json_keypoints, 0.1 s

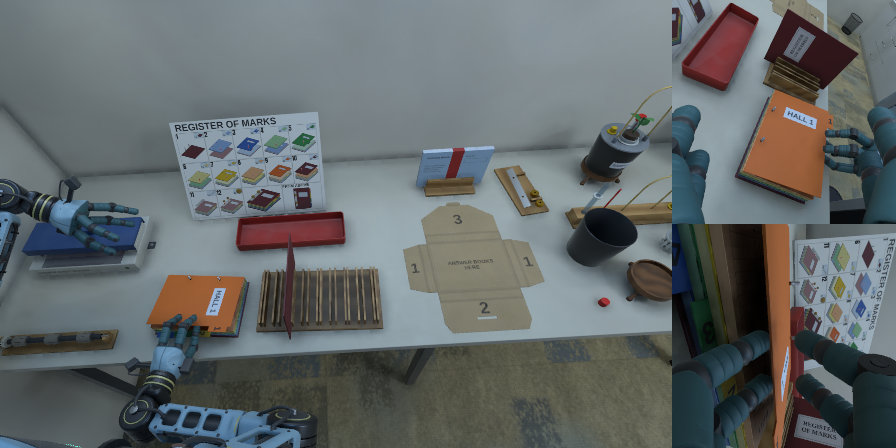R 398 -21 72, 97 0 -26, 26 -1 97, 15, tips 18 -16 131, 19 15 131, -19 16 130, -19 -16 131. L 553 118 240, -1 -87 -49, -87 -24 43, 112, tips 19 66 131, 19 -66 131, -19 -66 131, -19 66 131. Base. Camera 106 -427 909, 58 6 -81, 6 -100 -3
{"right": {"points": [282.6, -20.8, 103.1, 393.9, -21.0, 55.0, 403.0, -21.4, 89.2], "thumb": [18.5, -16.5, 130.7], "index": [18.6, 15.1, 130.6], "middle": [-18.6, 16.4, 130.5], "ring": [-18.6, -16.2, 130.6]}, "left": {"points": [553.6, 222.5, 298.7, 495.4, 102.3, 268.4, 609.9, 133.5, 211.3], "thumb": [18.6, 66.1, 131.0], "index": [18.6, -66.1, 131.0], "middle": [-18.6, -66.1, 131.0], "ring": [-18.6, 66.1, 131.0]}, "base": [0.0, 0.0, 0.000]}

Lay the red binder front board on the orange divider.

{"right": {"points": [256.6, -21.2, 119.9, 368.9, -21.4, 73.5, 377.8, -21.4, 110.9], "thumb": [18.5, -17.6, 130.7], "index": [18.6, 16.9, 130.6], "middle": [-18.6, 16.6, 131.3], "ring": [-18.6, -17.2, 130.9]}, "left": {"points": [553.2, 222.5, 299.2, 495.1, 102.4, 268.7, 609.6, 133.6, 211.7]}, "base": [0.2, -0.2, 0.000]}
